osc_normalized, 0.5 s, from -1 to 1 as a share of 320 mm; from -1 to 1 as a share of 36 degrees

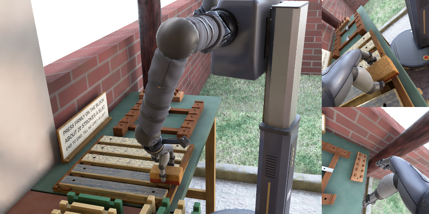R 405 -253 286, 0 0 -100, 100 0 0, 96, tips 15 -12 123, 21 106 124, 4 106 125, -13 107 122, -28 104 102. L 130 405 41, 1 0 -100, -29 96 0, 48, tips 17 -14 124, 24 -77 125, 7 -77 125, -10 -43 56, -22 -42 51. Base. Camera -423 1212 691, 52 -76 -39, -83 -55 -5

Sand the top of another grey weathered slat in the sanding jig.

[0.000, 0.000, 0.000, 0.000, 0.000, 0.000, -1.00, 0.000, 0.000, 0.000, 0.000, 0.000, 0.000, 0.000, 0.000, 0.000, 0.000, 0.000, 0.000, 0.000, 0.000, 0.000, 0.701, 0.205, -0.007, 0.000, 0.000, 0.000, 0.33, 0.000, 0.000, 0.000, 0.000, 0.000, 0.000, 0.000, 0.000, 0.000, 0.000, 0.000, 0.000, 0.000, 0.000, 0.000, 0.000, 0.000, 0.000]
